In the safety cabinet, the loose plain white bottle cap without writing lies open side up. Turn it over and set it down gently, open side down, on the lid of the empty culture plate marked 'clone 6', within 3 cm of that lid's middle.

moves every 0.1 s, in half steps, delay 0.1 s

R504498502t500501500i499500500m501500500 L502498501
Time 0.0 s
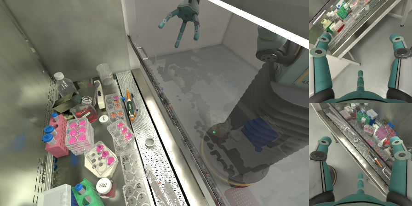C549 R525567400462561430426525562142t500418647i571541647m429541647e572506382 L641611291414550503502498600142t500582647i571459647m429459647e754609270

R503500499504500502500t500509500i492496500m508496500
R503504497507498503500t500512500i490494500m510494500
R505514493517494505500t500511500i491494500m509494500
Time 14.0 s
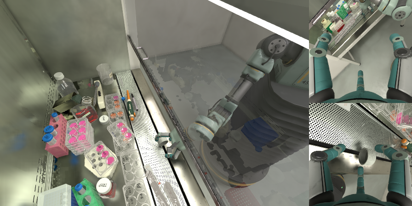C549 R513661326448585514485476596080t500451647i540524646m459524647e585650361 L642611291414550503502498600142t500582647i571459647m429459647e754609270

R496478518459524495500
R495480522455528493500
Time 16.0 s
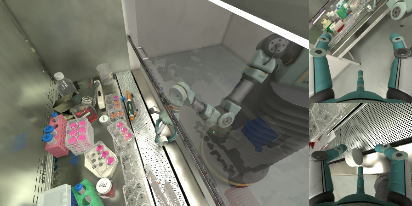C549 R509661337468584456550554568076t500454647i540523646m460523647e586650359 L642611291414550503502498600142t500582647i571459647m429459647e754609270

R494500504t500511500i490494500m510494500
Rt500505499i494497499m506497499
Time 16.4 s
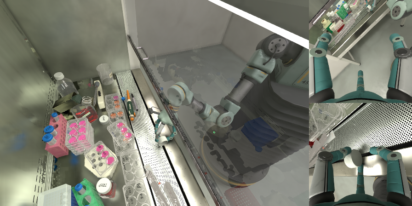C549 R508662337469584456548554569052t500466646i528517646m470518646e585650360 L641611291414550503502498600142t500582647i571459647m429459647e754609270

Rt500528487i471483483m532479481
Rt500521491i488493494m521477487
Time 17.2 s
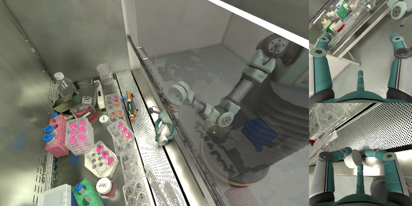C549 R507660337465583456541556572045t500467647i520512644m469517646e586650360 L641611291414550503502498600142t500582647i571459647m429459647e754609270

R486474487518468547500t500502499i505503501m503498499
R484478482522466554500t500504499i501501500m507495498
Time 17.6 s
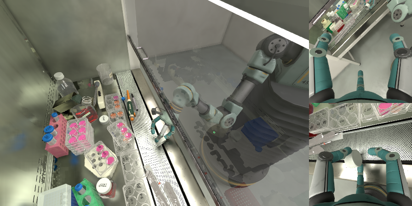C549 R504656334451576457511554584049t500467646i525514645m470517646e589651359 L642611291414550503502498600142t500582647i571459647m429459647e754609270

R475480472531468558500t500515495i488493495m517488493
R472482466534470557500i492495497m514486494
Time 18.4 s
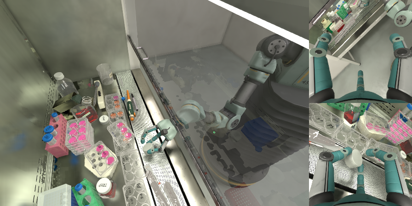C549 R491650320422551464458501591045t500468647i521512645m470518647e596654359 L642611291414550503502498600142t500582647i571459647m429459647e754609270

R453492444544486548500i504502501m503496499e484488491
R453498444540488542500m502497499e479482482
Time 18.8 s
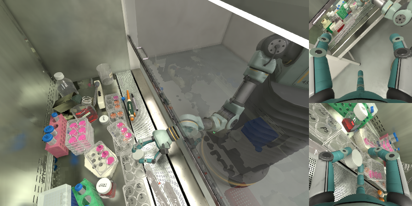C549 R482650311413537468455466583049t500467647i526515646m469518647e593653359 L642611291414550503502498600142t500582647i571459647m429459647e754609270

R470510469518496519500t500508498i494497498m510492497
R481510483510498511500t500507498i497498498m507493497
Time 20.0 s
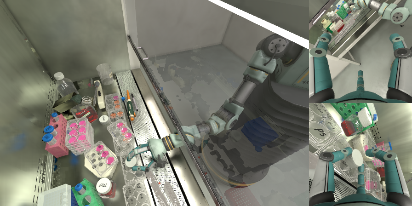C549 R477652305410530470458452577041t500468647i518510643m473519646e590650356 L642611291414550503502498600142t500582647i571459647m429459647e754609270

R501508503t500505498i505503502m502491498
R502506501t500504499i506504502m501493499
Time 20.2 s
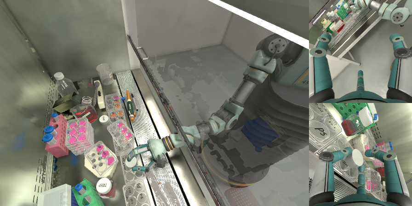C549 R477653305410531470458452577044t500468647i520512644m472518646e590650357 L642611291414550503502498600142t500582647i571459647m429459647e754609270

R502506501t500503499i505503502m501495499
R502506501i504502501
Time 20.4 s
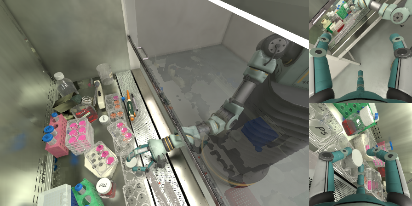C549 R477654305410530470458452577047t500468647i523514645m470518646e590650357 L642611291414550503502498600142t500582647i571459647m429459647e754609270

R501508503t500504499i501501500m504495499
R501508503t500506499i497498499m508492498
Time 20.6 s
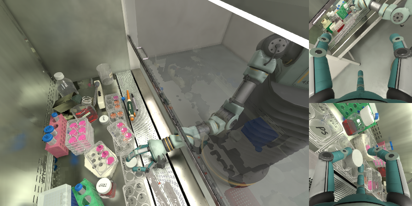C549 R477654305410530470458452577048t500468646i525514645m470518646e590650357 L642611291414550503502498600142t500582647i571459647m429459647e754609270

R501496503t500508498i493496498m511489496
Rt500508498
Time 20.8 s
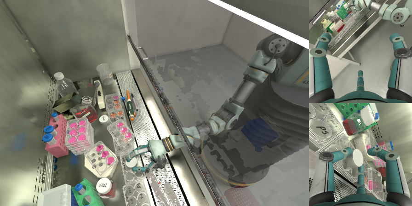C549 R477655305410530470458452577046t500469646i523514645m471519646e590651357 L642611291414550503502498600142t500582647i571459647m429459647e754609270

R499494502m510488496
hold
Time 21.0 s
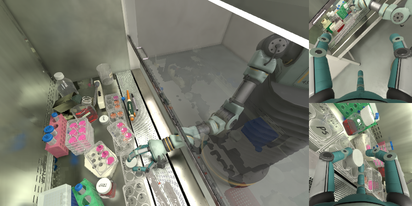C549 R477654305410531470458452577042t500469646i519511644m472519646e590651357 L642611291414550503502498600142t500582647i571459647m429459647e754609270

hold
hold
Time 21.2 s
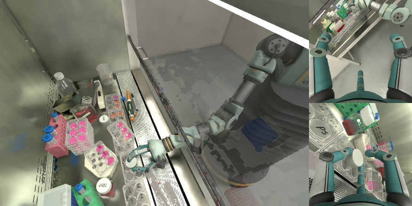C549 R477654305410531470458452577042t500469646i518511643m472519646e590650357 L642611291414550503502498600142t500582647i571459647m429459647e754609270

Rt500505498i504502501m504491498
Rt500504499i505503502m502492499e484502517
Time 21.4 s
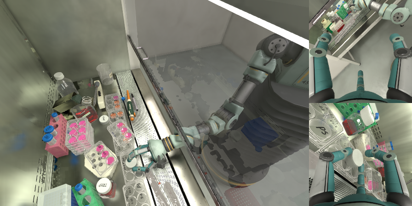C549 R477654305410531470458452577042t500469647i518511643m472519646e590650357 L642611291414550503502498600142t500582647i571459647m429459647e754609270

Rt500503499i506503502m502494499e474504534
Ri505503501m502496499e465504544
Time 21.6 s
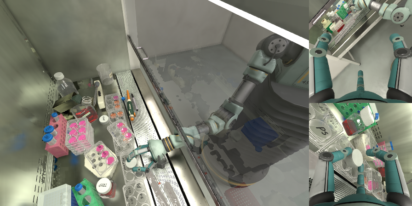C549 R477654305410531470458452577045t500468647i522513645m470518647e590651357 L642611291414550503502498600142t500582647i571459647m429459647e754609270

Rt500502499m502497499e465502544
R501496503t500501500i499500500m501498500e469498536
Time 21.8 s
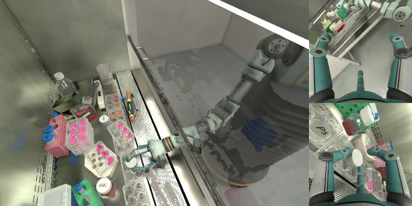C549 R477654305410530470458452577048t500468647i525514645m470518647e587651361 L642611291414550503502498600142t500582647i571459647m429459647e754609270

R501494503t500499500i498499500m500499500e475496526
R499492502t500498500i499499500m499501500e484496512
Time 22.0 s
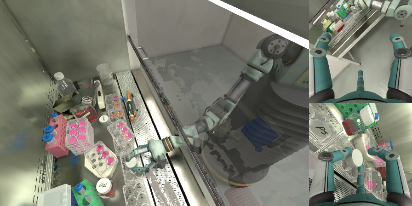C549 R477654305410530470458452577049t500467647i524514645m470518647e584651365 L642611291414550503502498600142t500582647i571459647m429459647e754609270

R500490500t500497500i502501500m497501500
R500490500t500496500i503502500m496502500
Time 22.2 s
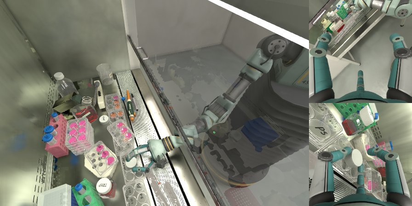C549 R477654305410531470458452577050t500465647i524514645m469519647e583651367 L642611291414550503502498600142t500582647i571459647m429459647e754608270

R502488501t500491500i512507501m492505500
R507484503t500486500i517510501m488507500
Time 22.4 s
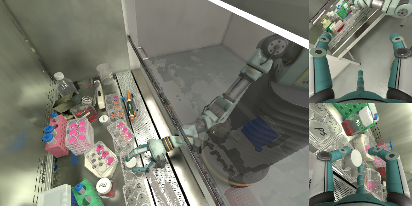C549 R477653305410531470458452577055t500463647i526515645m466520647e582651367 L642611291414550503502498600142t500582647i571459647m429459647e754609270

R516478507501500498500m491505500
R534472513502500496500i509505501
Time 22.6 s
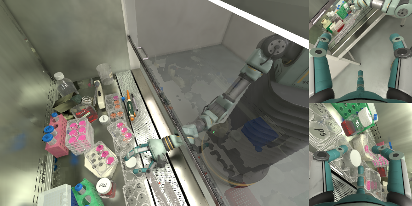C549 R477652305410531470458452577075t500454647i537521646m459524647e582651367 L642611291414550503502498600142t500582647i571459647m429459647e754609270

R553466519501500494500i504502500
R576466527501500492500i502501500
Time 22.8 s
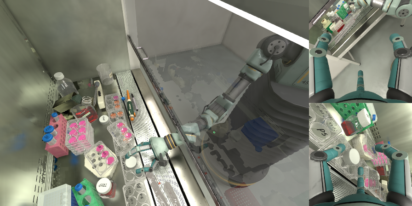C549 R480650306410532470457452577083t500450647i542524647m457525647e583652368 L641611291414550503502498600142t500582647i571459647m429459647e754609270

R595466533502500490500
R609472540504500486500e551530518
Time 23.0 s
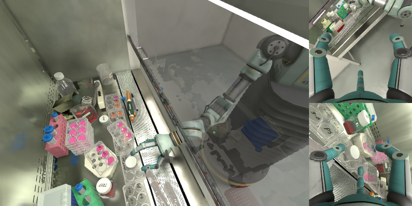C549 R487647308411534470456453577084t500450647i543525647m457525647e585654370 L641611291414550503502498600142t500582647i571459647m429459647e754609270

R619476542505500485500
R616480540505500485500
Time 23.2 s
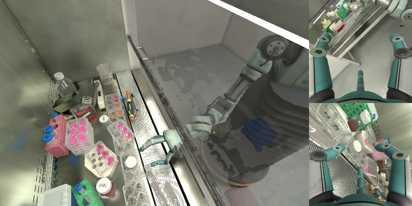C549 R499645312413539470454454576084t500450647i543525647m457525647e591658373 L642611291414550503502498600142t500582647i571459647m429459647e754608270

R606484536506502487500
R581488529505502489500
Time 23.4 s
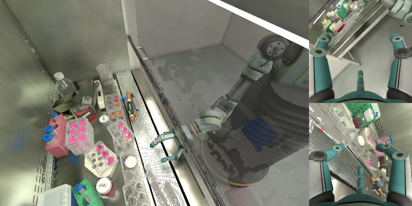C549 R506644315414542471452455575084t500450647i543525647m457525647e594659374 L642611291414550503502498600142t500582647i571459647m429459647e754608270

R558492521
R532494512502500495500
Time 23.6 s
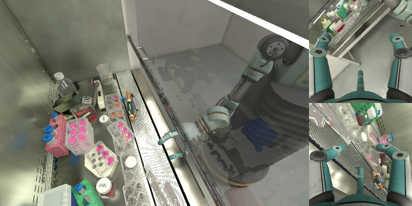C549 R513643317415545472451455575084t500450647i543525647m457525647e598661375 L642611291414550503502498600142t500582647i571459647m429459647e754609270

R516496507
hold
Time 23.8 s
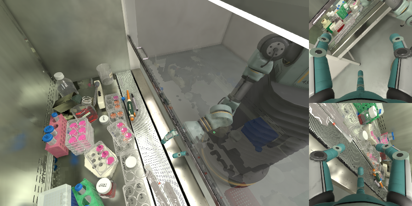C549 R516643318416547472450456575084t500450647i543525647m457525647e599661375 L642611291414550503502498600142t500582647i571459647m429459647e754609270

hold
hold
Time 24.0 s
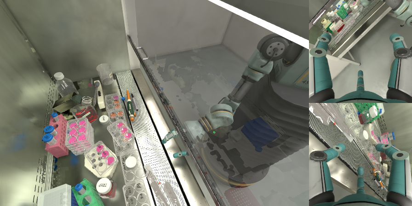C549 R516643318416547472450456575084t500450647i543525647m457525647e599661375 L642611291414550503502498600142t500582647i571459647m429459647e754609270

hold
hold
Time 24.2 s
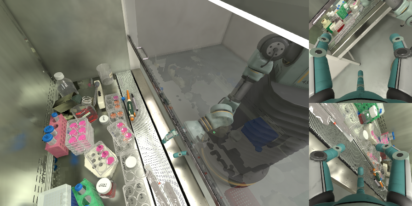C549 R516643318416547472450456575084t500450647i543525647m457525647e599661375 L642611291414550503502498600142t500582647i571459647m429459647e754609270

hold
hold
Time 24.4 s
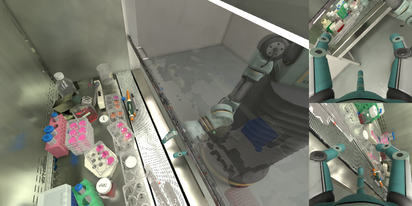C549 R516643318416547472450456575084t500450647i543525647m457525647e599661375 L642611291414550503502498600142t500582647i571459647m429459647e754609270

hold
hold
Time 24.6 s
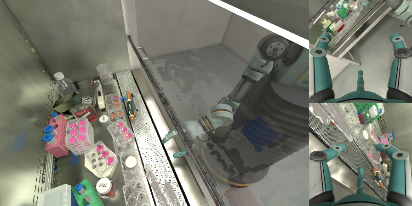C549 R516643318416547472450456575084t500450647i543525647m457525647e599661375 L642611291414550503502498600142t500582647i571459647m429459647e754609270

done
